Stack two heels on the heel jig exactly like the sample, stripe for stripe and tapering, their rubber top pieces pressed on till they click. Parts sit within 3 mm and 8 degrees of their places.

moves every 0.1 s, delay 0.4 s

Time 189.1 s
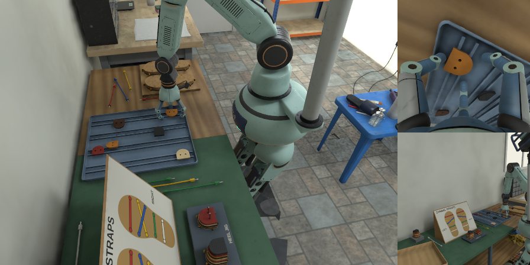C544 R471693480500600500511500401076t500454647i540523647m460523647e496547475

Rt500505500i495497500m504497500
Rt500505500i495497500m504497500
Rt500505500i495497500m504497500
Rt500505500i495497500m505498500
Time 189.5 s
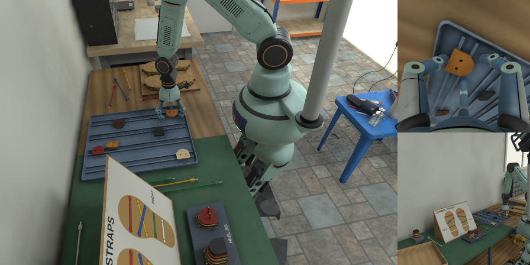C544 R471693480500600500511500401064t500461647i534520647m465520647e496547475

Rt500501500i499499500m505498500
Rm504498500
Rm504497500
Rm504497500
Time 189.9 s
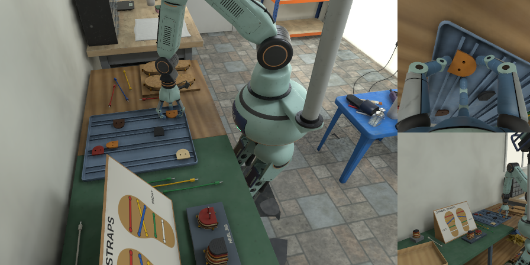C544 R471693480500600500511500401052t500466647i529517647m470517647e496547475

Rm504497500
Rt500505499i493496498m504498499
Rt500513496i484491494m513493494
Rt500520493i475486489m521488489
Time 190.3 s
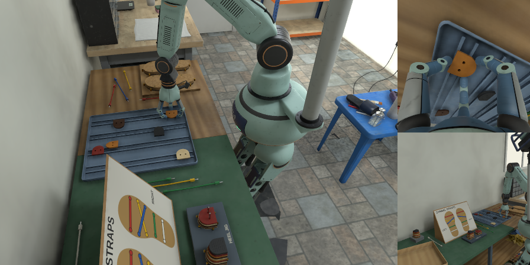C544 R471693480500600500511500401048t500466647i529517647m475514647e496547475

Rt500521491i475485487m523486487
Rt500521492
Ri476484488
hold
hold
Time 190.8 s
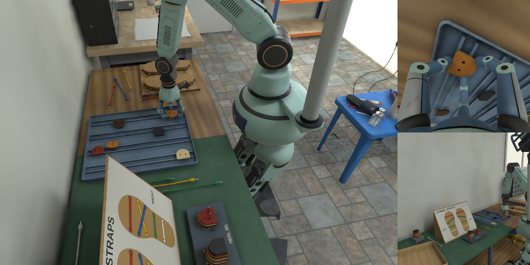C544 R471693480500600500511500401044t500468646i527516647m477514646e496547475

R500495500
R500489500
R500480500
R500472499
R501462497
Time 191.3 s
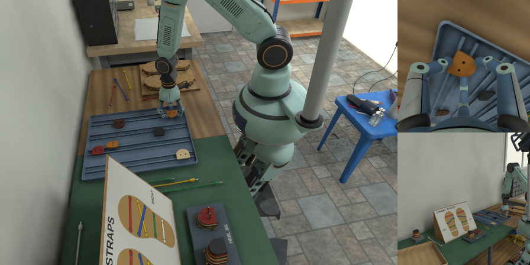C544 R471693480500600500511500401044t500468646i526517646m477513646e497546475

R502456493500502500500
R505459483500506499500
R508469472500510499500
R511482461500513500500i477483488
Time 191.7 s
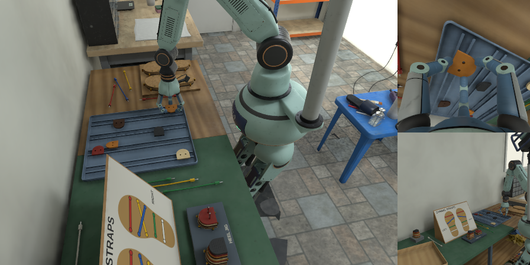C544 R471681479500600500511500401044t500468646i526517646m477513646e506538473

R513492452499516500500
R514498449499517499500
R515500448499518499500
R515500447499518499500
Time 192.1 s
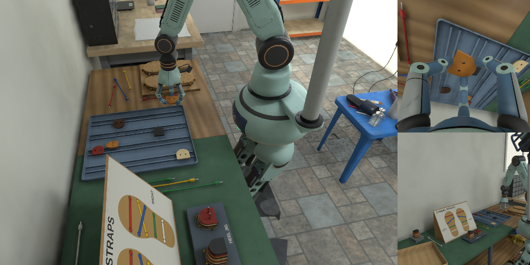C544 R475666465499600500494500400044t500468646i527516646m477513646e518528466

R515500446499518500500
R515500446499518500500
R515501447498518499500
R515501447498518499500
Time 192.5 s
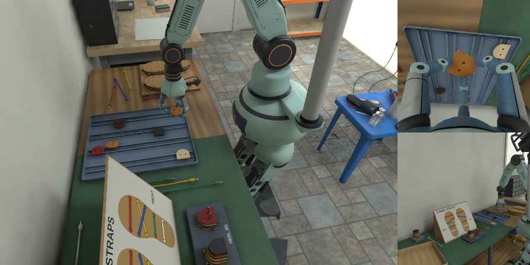C544 R481666446500600501471501404044t500468646i527516646m477513646e522527456

R515501447499518499500
R515500447499518500500
R514500446499518500500
R514501447498517499500
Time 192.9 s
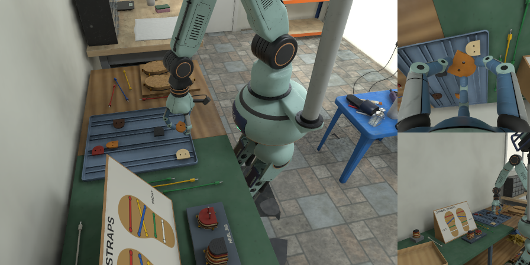C544 R489666420500600500443500418044t500468646i527516646m477513646e525528446

R515501446498517499500
R515501447499518499500
R515501447499518499500
R514501446499518499500
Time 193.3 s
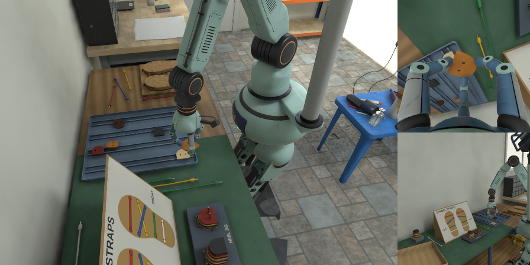C544 R494666400500600500426500433044t500468646i527516646m477513646e527530435

R514501446499518500500
R514501448499517500500i477482488
R514502452499516499500
R512506459499514499500
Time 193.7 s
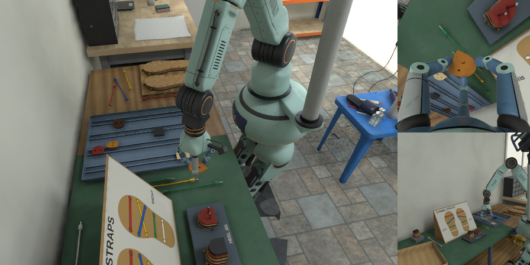C544 R502666374500600500409500459044t500468646i527516646m477513646e529535423

R508510471499510500500i477483488m521486488
R504511484499505500500
R501511494499502500500
R500507499
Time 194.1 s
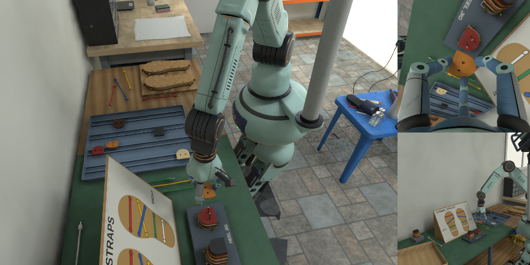C544 R507668355501600500402500480044t500468646i527515646m478513646e532542412

R500502500499500500500
hold
Rm520485489
hold
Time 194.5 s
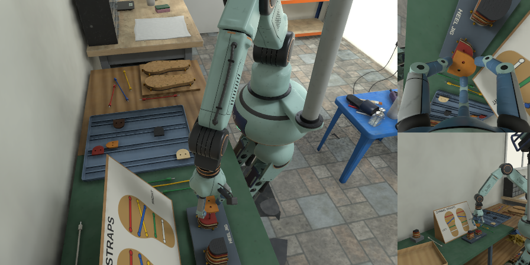C544 R508671352500600499401500483044t500468646i527515646m478513646e531545408

hold
R500505501500501500500
R499509501500503499500
R499512500
R500512500
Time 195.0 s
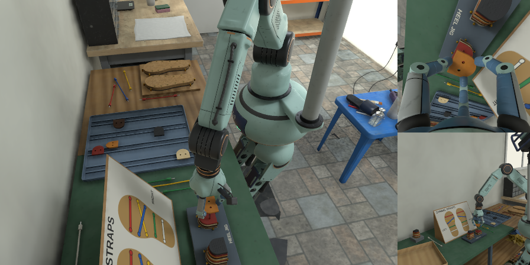C544 R508671352500600498401500483044t500468646i527515646m477513646e531545408

R500510500
R500508500
R500508500
R500509500
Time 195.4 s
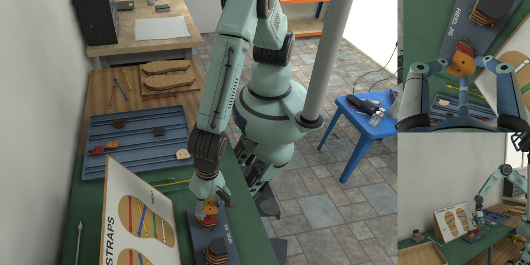C544 R508675352501600498401501486044t500468646i527515646m477513646e530548406

R500513500
R500516500
R500513500
R500508500t500516494i482487492m516489492
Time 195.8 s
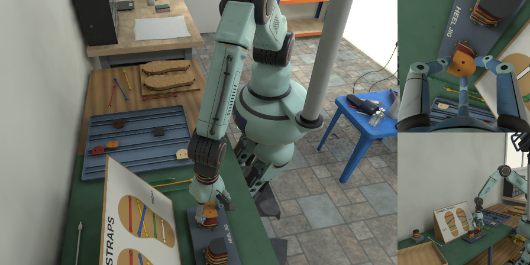C544 R508679352501600498401501486044t500468646i527515646m477513646e529550405

Rt500506498i494495498m505496498
Rt500499500i501500500m499501500
Rt500497500i503502500m497502500
Rt500496500i504502500m496502500
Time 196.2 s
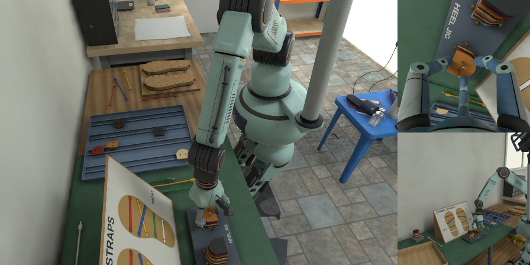C544 R508685352501600499401501486044t500468646i527515646m477513646e528553402

Rt500494500i505503500m491505500
Rt500498500i503502500
Rm495503501
hold
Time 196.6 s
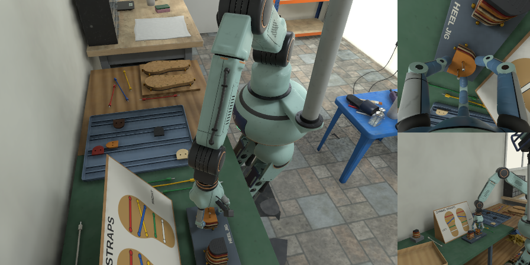C544 R508685352501600498401501486051t500464647i530517647m474515646e528553402

hold
R500494500
R500486500
R500478500
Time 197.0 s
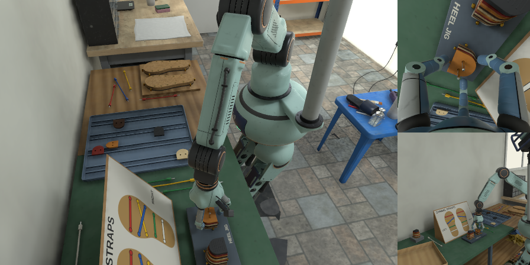C544 R508685352501600498401501486061t500461647i533519647m467519647e528553402

R500474501
R499476505500503500500
R497482512501508500500t500497500i503502500m497502500
R492490524501515500500
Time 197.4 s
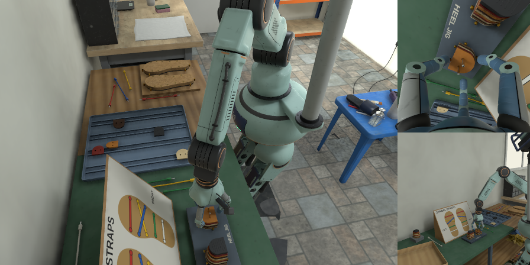C544 R508680352501600498401501486061t500462647i533519647m467519647e529550405

R488495535501522499500
R486498543500527499500
R485500548501529500500
R484501551501531500500
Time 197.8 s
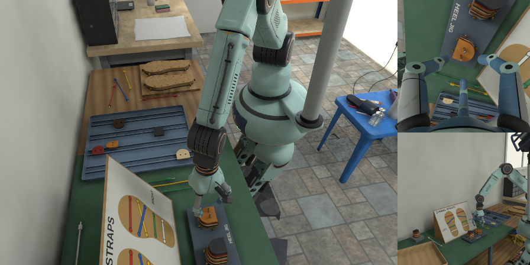C544 R506672358501600499400501498065t500460647i535520647m465520647e530543411

R485502550501531500500
R484502551501532500500
R484502550501532500500
R484502550502532500500
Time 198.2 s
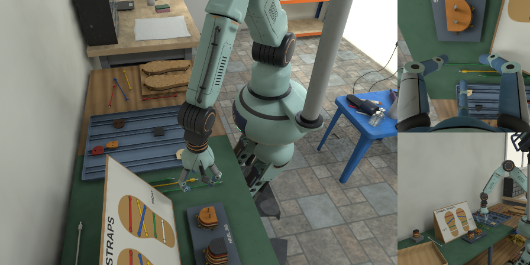C544 R499671378501600498408502539067t500459647i536521647m464521647e526538421

R485502550502531500500
R485504549501530500500
R485508546501529501500
R488516536501522501500
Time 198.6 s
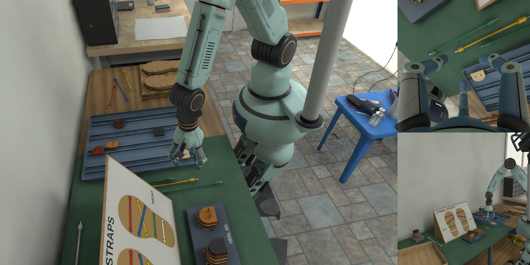C544 R492673402501600499442501581067t500459647i536521647m464521647e522534432

R493522522501514500500
R496521511501507500500
R499515503
R500508501
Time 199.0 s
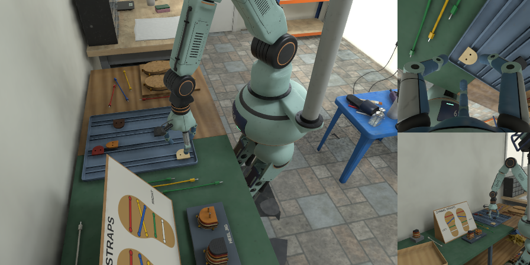C544 R486676419500600499474501596067t500459647i536521647m464521647e517534440

hold
hold
hold
hold
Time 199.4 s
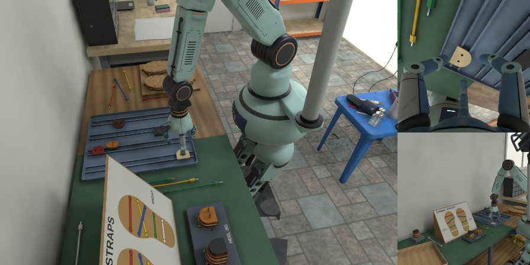C544 R485683422500600500480500598067t500459647i536521647m464521647e511539439

R501506500
R501513501
R501519501
R501521501
R501519501
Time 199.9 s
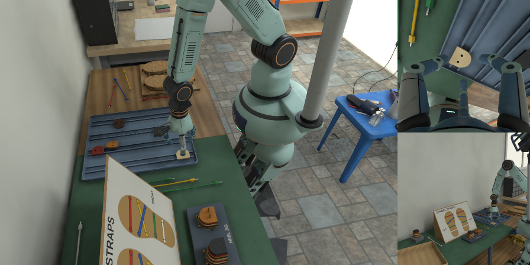C544 R485683422500600500480500598067t500459647i536521647m464521647e511539438

R500513501
R500506500
hold
hold
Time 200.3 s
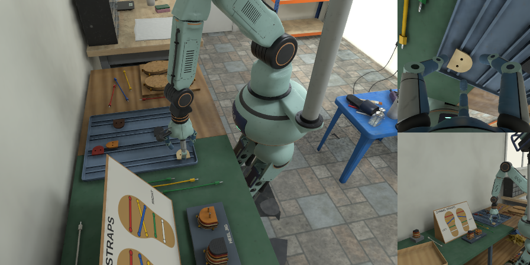C544 R486692422500600500480500598067t500459647i536521647m464521647e505545436

Rt500505500i496498500m505497500
hold
Rt500505500i496498500
Rt500505500i496497500m505497500
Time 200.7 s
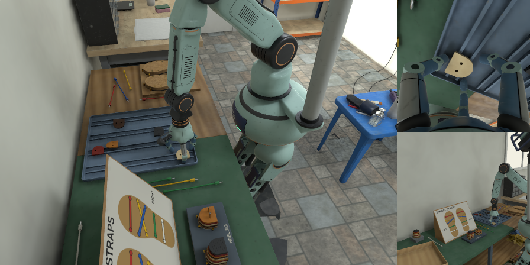C544 R486694422500600500480500598067t500459647i536521647m464521647e504547435

Rt500505500i496497500m505497500
Rt500505500i496498500m505497500
Rt500505500i496498500m505497500
Rt500505500i496498500m505497500
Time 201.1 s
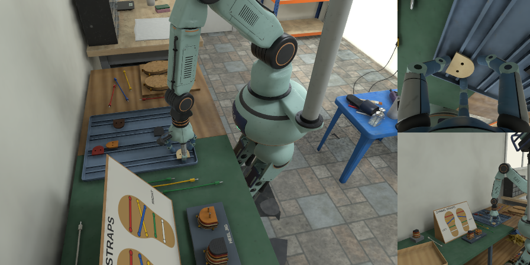C544 R486694422500600500480500598056t500465647i532518647m469518647e504547435

Rt500499500i496498500m501499500
Rt500505498i495497498m506496497
Rt500513495i486492494m516491493
Rt500520492i478487489m524486488
Rt500521492i476487489m525486488
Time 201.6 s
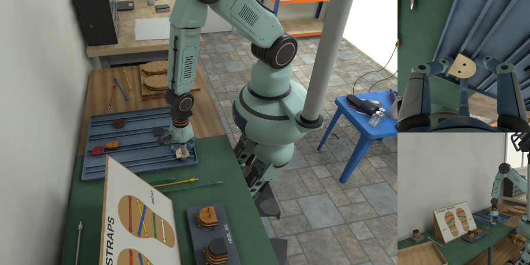C544 R486694422500600500480500598046t500469647i527515647m473515647e505546435

Ri477487489
Rm524485488
hold
hold
R500495500
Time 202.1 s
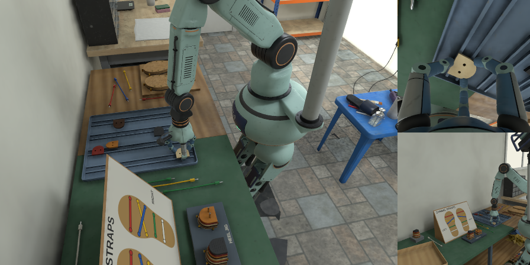C544 R486694422500600500480500598043t500471646i526515646m475515646e504547435

R500489500
R500481500
R500474500
R500464499
R501457497500498500500
R504458489500492500500
